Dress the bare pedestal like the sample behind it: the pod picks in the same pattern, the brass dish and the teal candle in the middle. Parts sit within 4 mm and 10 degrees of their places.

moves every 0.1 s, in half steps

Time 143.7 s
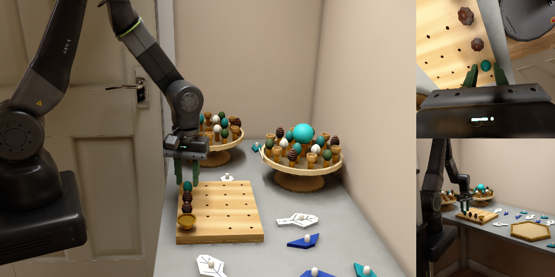C523 R487625471500600500402500522033e446484472

R498528499
R498512499
hold
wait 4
R497498501
hold
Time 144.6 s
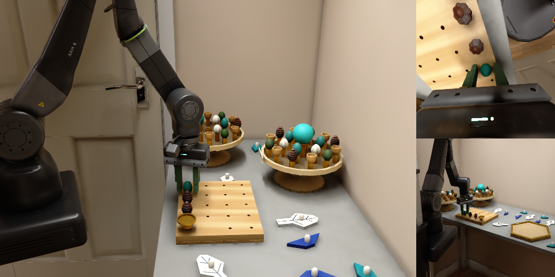C523 R487629471500600500402500522033e449486474

hold
hold
R498500499501500498487
hold
hold
hold
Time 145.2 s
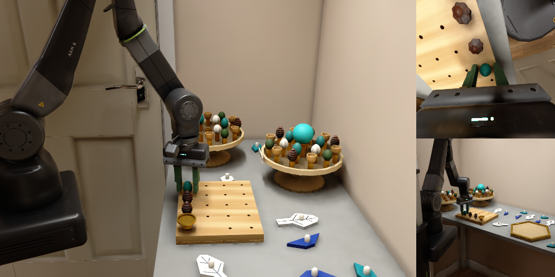C523 R487629471500600500402500522033e449486474

hold
hold
R498488499
R498468499500500500496
R500442506
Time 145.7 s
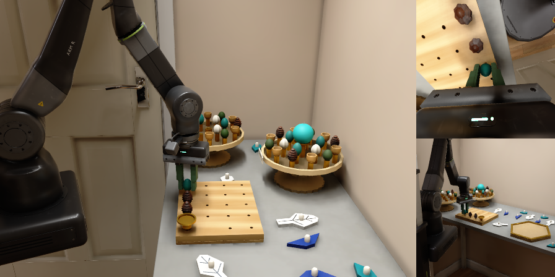C523 R487626471500600500402500522024e446485473

R500420515
R501410535
R506414556
R509422575
R509432585
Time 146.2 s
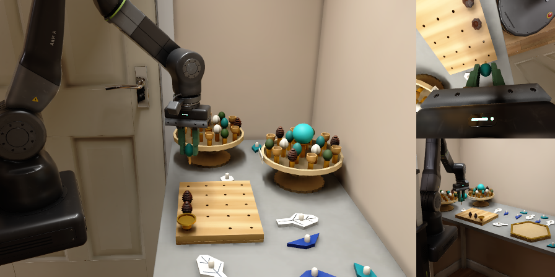C523 R489605483501600500403501522024e429476470

R509440592
R510448594
R510456599
R512464601
R511476603
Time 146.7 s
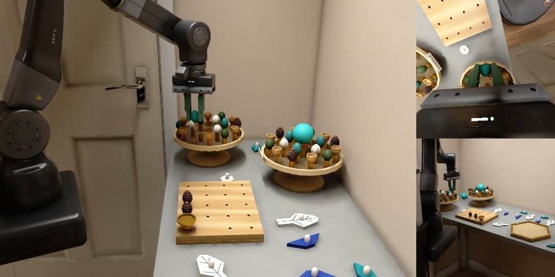C523 R492592506500600499402501522024e425477477

R511490603
R509506587
R505516562
R504516534
R502508512
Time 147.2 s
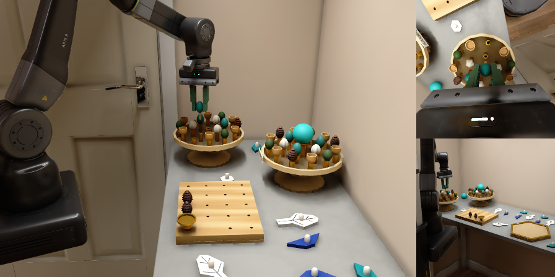C523 R495593529500600500403500522024e430482488

hold
hold
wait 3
R499498497
hold
hold
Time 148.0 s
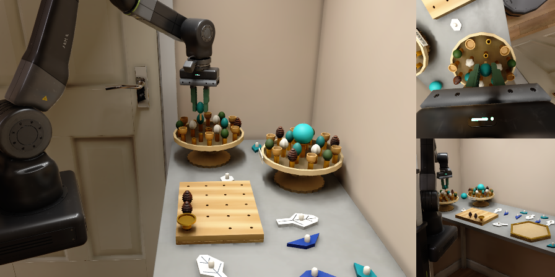C523 R495593529500600500402500522024e430482488

R499524497
R499548497
R498552499
R498540499
R499534497
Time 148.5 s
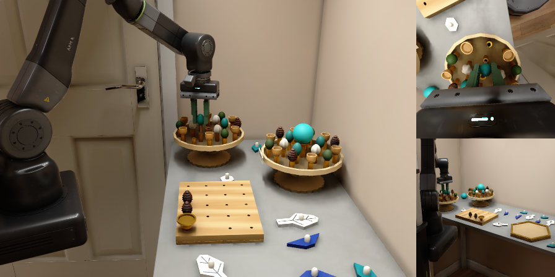C523 R495604529500600500402500522024e434485492

R499532497
R499530497
R499524497
R498514499
hold
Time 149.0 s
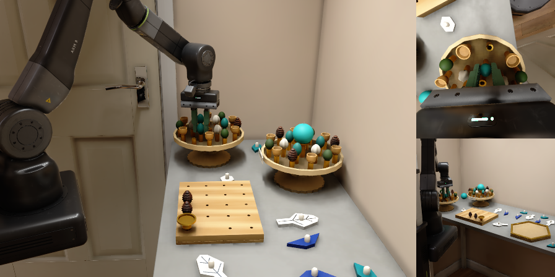C523 R495610529500600500402500522024e437488495

hold
R499498497
R499498497500500500510
hold
hold
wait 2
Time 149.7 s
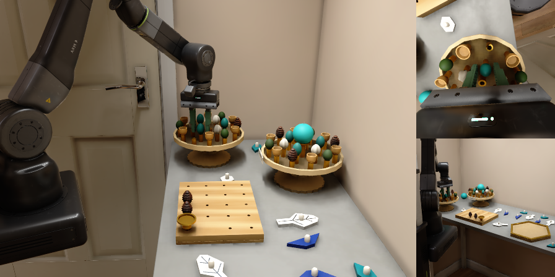C523 R495610529500600500402500522033e437488495

hold
R499496497
R499482497
R498470495
R497470481
R496478462
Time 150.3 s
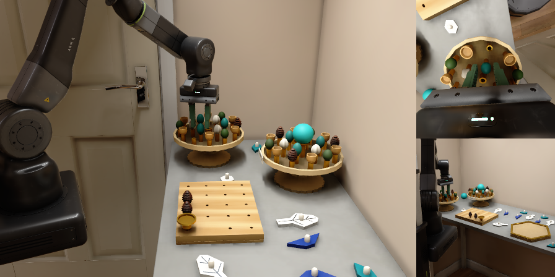C523 R495605527500600500402500522033e435485492

R493488435
R491496413
R490502399
R489508397
R490512399
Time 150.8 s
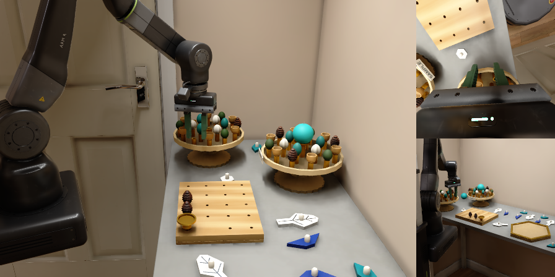C523 R492606503500600500402500522033e432480481

R490514399
R490518399
R490520401
R490524401
R489528403
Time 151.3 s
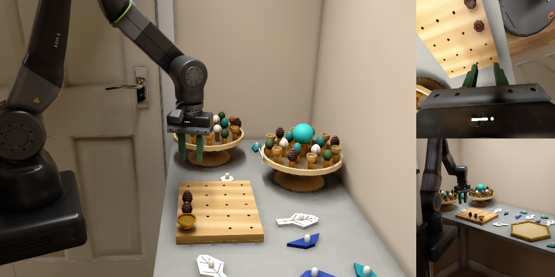C523 R490611479500600500402500522033e434478471

R491532408
R493534415
R493532435
R493524458
R495512481
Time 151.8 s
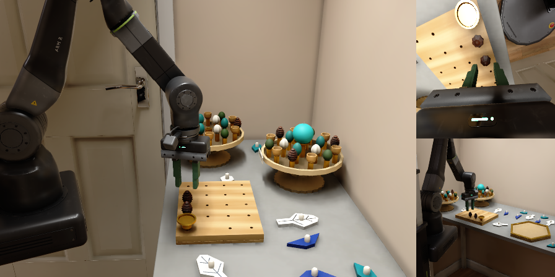C523 R488619459500600500402500522033e441480464

R498502493
hold
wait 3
R499500502
R499500504
hold
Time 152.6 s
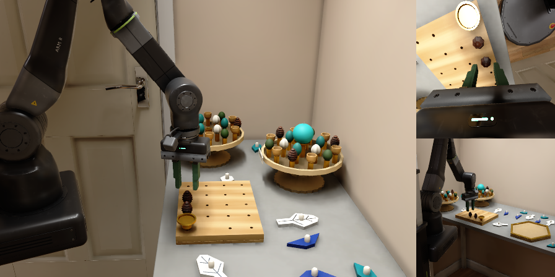C523 R488620459500600500402500522033e442481464

hold
hold
R498522499
R498544499
R498548499
R498536499
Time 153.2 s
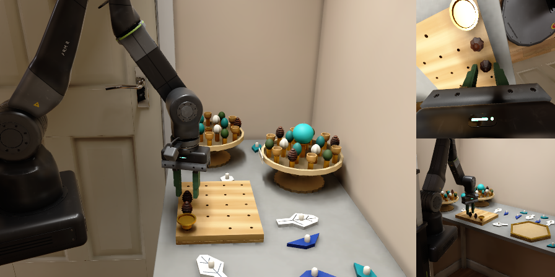C523 R488627459500600500402500522033e448485466

R498518499
hold
hold
R497498501500500500487
hold
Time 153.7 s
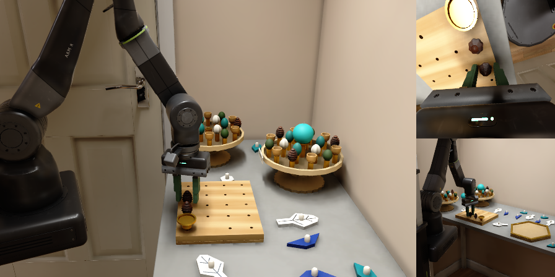C523 R488629459500600500402500522032e450486466

hold
hold
R498496499
R498480499500500500496
R499458502
R499432513
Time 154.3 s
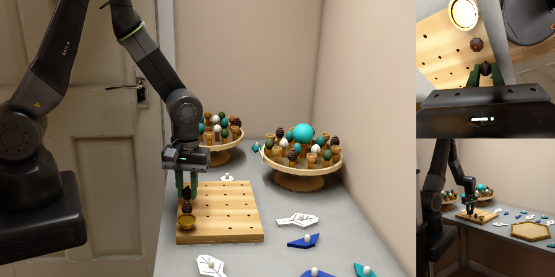C523 R488625459500600500402500522023e447484465

R498418527
R499418551
R501426574
R501436589
R501444595
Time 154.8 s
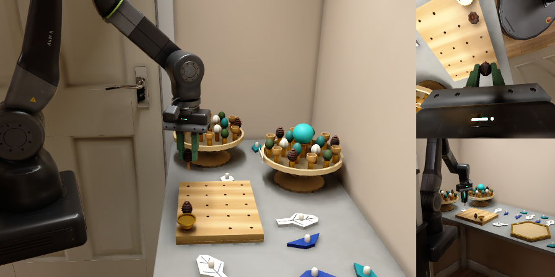C523 R488605474500600499403500522023e429476467

R500452599
R501456601
R502462604
R502468604
R502476604
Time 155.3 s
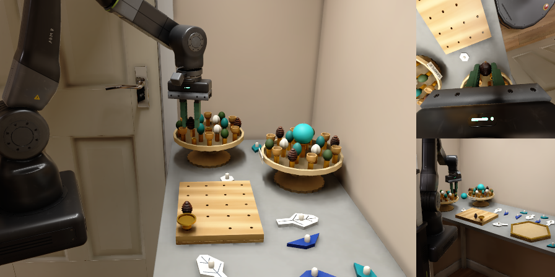C523 R489594502500600499403500522023e424475475

R502484600
R501498578
R501508552
R499508523
R498502506
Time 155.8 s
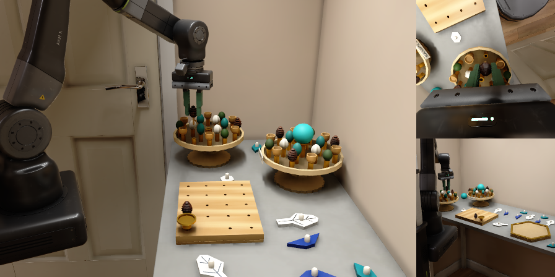C523 R490593520500600499403500522023e426478483

hold
hold
hold
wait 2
R500498496
hold
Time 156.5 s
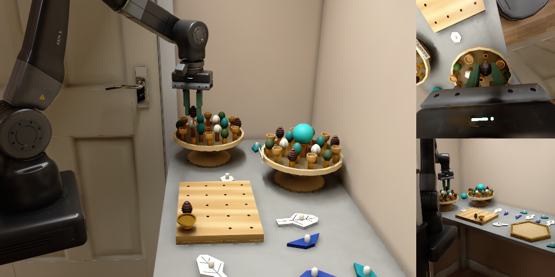C523 R490593520500600500402500522023e426478483

hold
R498500499
hold
R498512499
R498536499
R498550499
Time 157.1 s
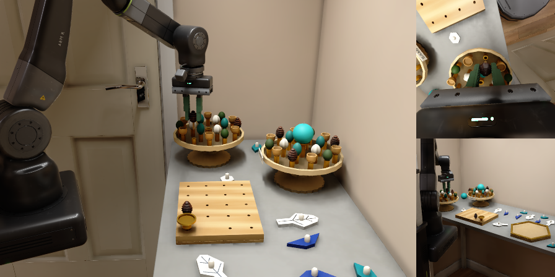C523 R490597520500600500402500522023e428479484

R500546500
R499538497
R497532497
R499530497
R498528499
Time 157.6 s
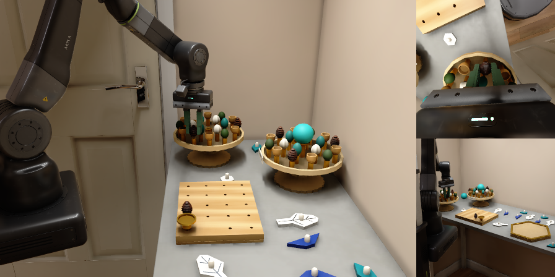C523 R490608520500600500402500522023e433483489

R499520497
hold
R499504497
hold
hold
R499500497
hold
hold
hold
R499498497
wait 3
R499498497500500500510
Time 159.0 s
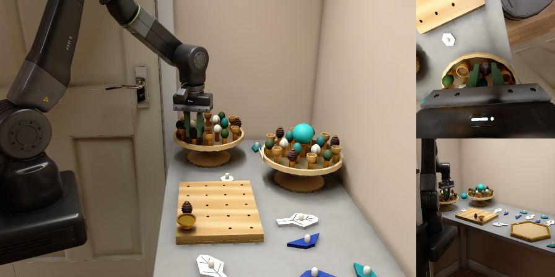C523 R490610520500600500402500522023e434484490

hold
hold
hold
R498494499
R498480499
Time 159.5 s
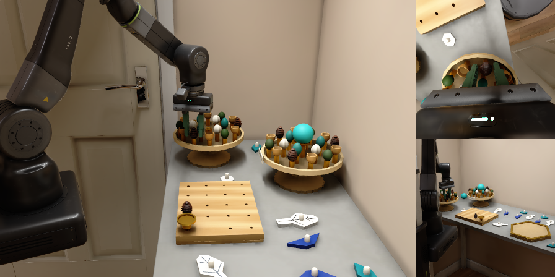C523 R490610520500600500403500522033e434484490

R498462495
R497444480503500499500
R498440461504500500500
R497456432504502500500
R498482407504500500500
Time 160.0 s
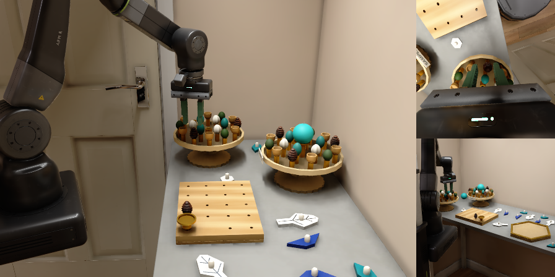C523 R490597512500600502403500523033e427478480

R499504394505500498500
R499518394505500498500
R498526396
R498532396503500499500
R497536398504500500500
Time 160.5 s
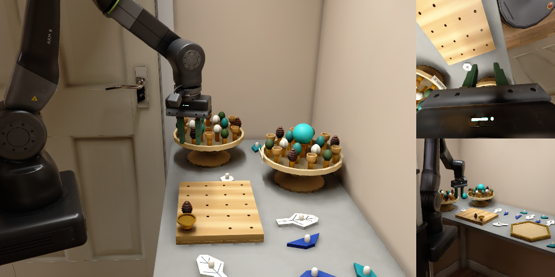C523 R489602484502600507403500522033e427475468

R497540398504500500500
R497542400503500497500
R496544402503500497500
R497544404503500499500
R499542411503500499500
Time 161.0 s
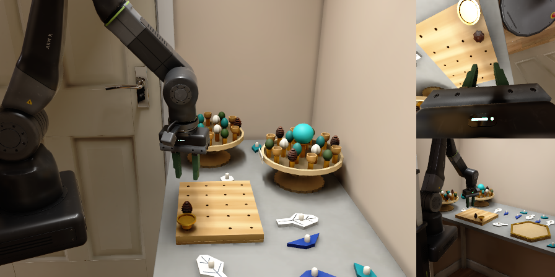C523 R488613459503599511403500522033e437478459

R497534430503500499500
R497524454503500499500
R498510478
hold
hold
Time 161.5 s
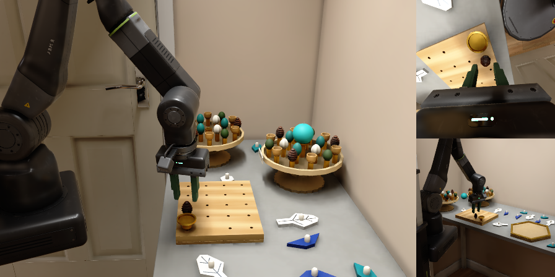C523 R488620446503599514402500522033e443480453

hold
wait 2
R499500502
R499500504
hold
hold
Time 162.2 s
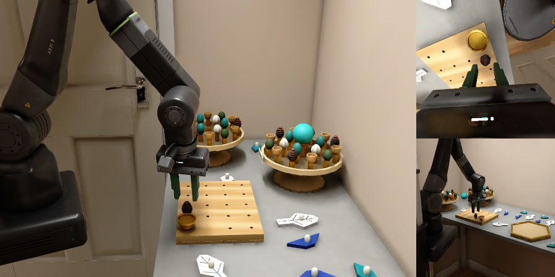C523 R488620446503599513402500522033e443480453

R500502500
R498522499
R498542499
R498546499
R499536502
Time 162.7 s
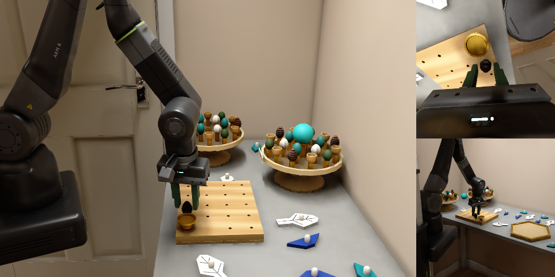C523 R488626446503599513402500522033e449484453

R497518501
hold
hold
hold
R500500500500500500487
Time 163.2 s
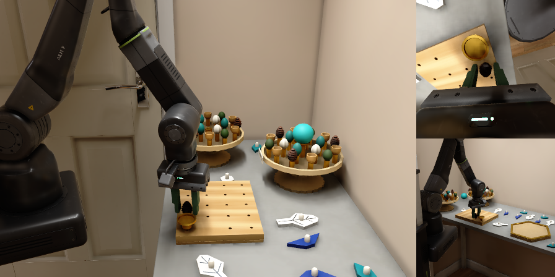C523 R488629446503599514402500522033e452486453

hold
hold
R497498501
R497496501
R497480501
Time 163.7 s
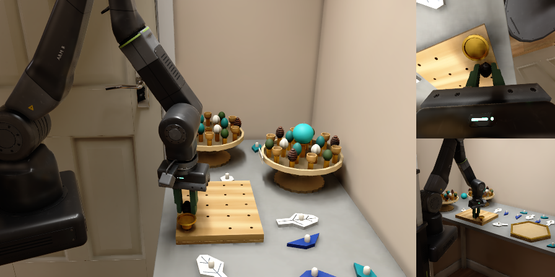C523 R488629446503599514402500522023e452486453

R497460501500500500496
R496434509
R498418521
R498416544
R497426568
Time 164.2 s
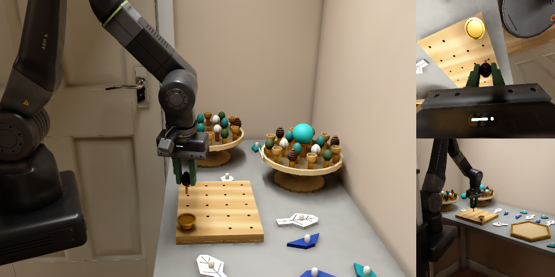C523 R488610453503599513403500522023e435477455

R499438584
R498448592
R499456596
R500464599
R499470601
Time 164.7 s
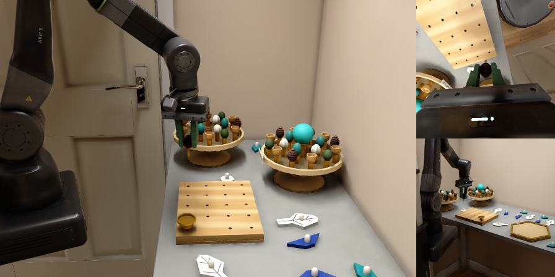C523 R488599476503599513403500522023e423473462

R498474603
R498476603
R498480603
R497484604
R497486604
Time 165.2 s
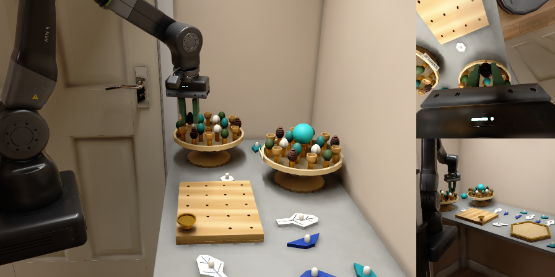C523 R488592507503599513403500522023e421474471

R498488603
R500490603
R499494605
R497498604
R498500603
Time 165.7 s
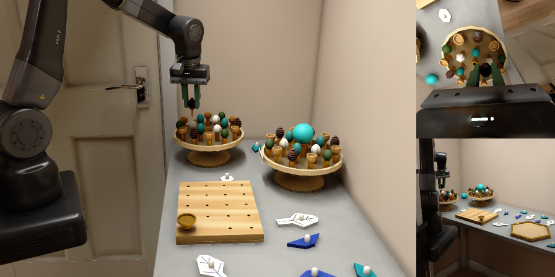C523 R489591535503599513403500522023e424478484

R498502603
R499504601
R497506594
R497508572
R498506549
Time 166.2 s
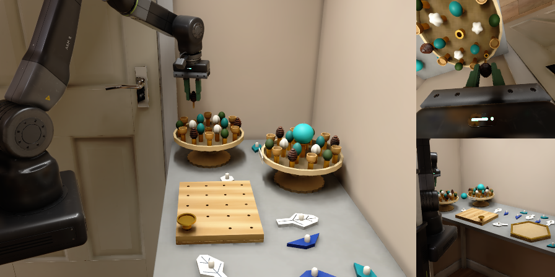C523 R489593559503599513403500522023e428485498

R499502523
hold
hold
hold
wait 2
R500498496
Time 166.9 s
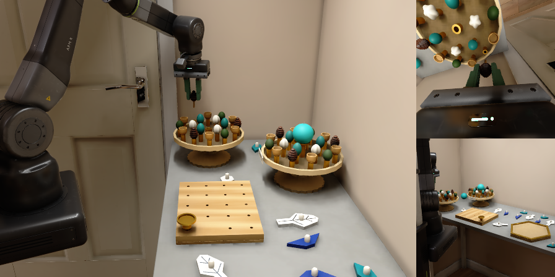C523 R489593561503599513403500522023e428486500

R500498494
hold
hold
hold
R497522497
R497546497
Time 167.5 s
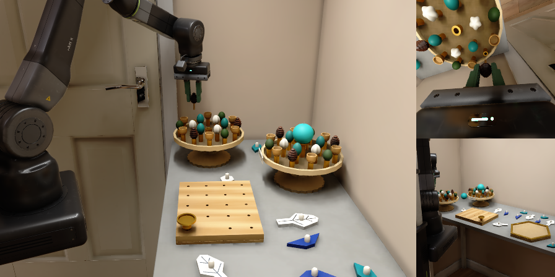C523 R489596561503599513403500522023e429487501

R498552499
R498542499
R499534497
R499530497
R499528497
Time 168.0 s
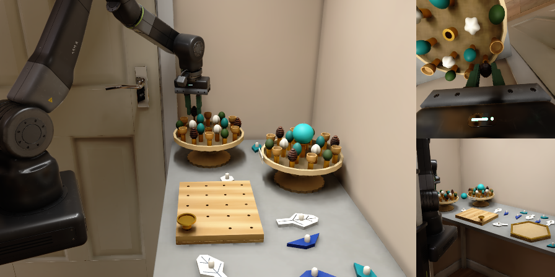C523 R489607561503599513402500522023e432491505

R499526497
R499514497
hold
hold
R499498497500500500530
hold
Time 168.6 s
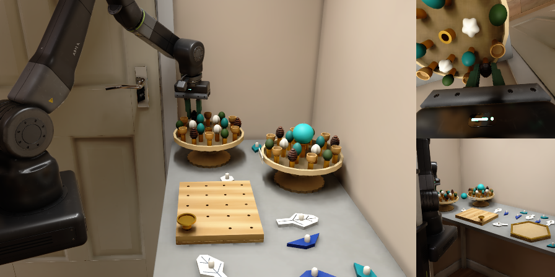C523 R489610561503599513402500522023e433492507

hold
hold
hold
hold
R499494497
R499478497
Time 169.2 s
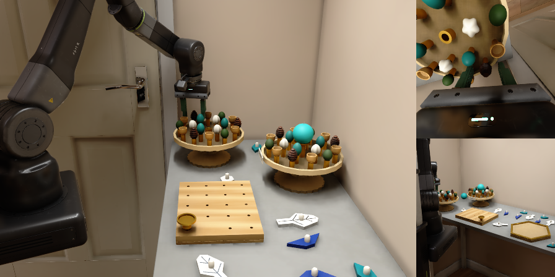C523 R489610561503599513402500522053e433492506

R500458496
R500436485500504500500
R500422468497506501500
R499428442497506501500
R500446418497504501500
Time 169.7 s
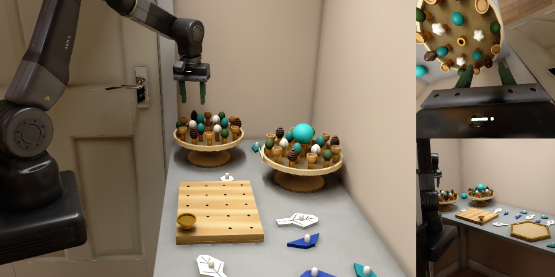C523 R489593552503599512403500526053e428485497

R500468401497504501500
R501486395497506501500
R500500392497506501500
R500508392497506501500
R500514392496506500500
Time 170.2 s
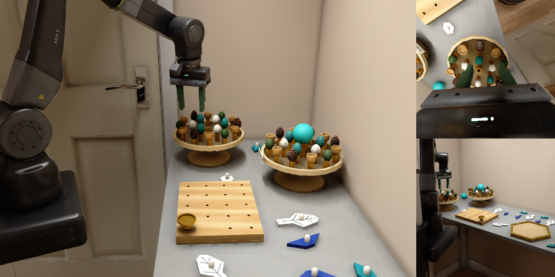C523 R489591527503599510405499530053e424477482

R500518392496506500500
R499522394496504500500
R500526397497504501500
R502528397497506501500
R502530397496506500500
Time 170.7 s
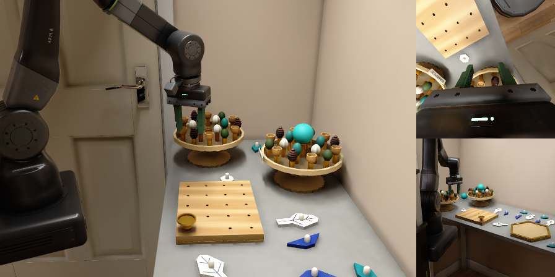C523 R489598496502600507407499536053e424475472

R499530399496506500500
R499532399496506500500
R499534399496506500500
R500536401496506500500
R500538401496506500500
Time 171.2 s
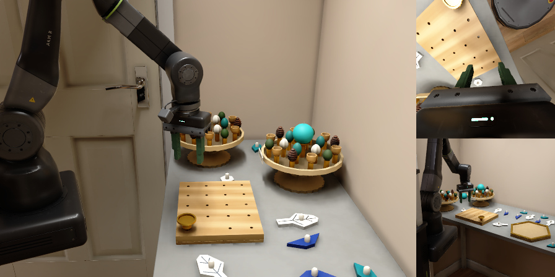C523 R489607471502600505408500540053e430476465

R500538401497504501500
R500538401497504501500
R500538401496506500500
R499538405496506500500
R499538411496506500500
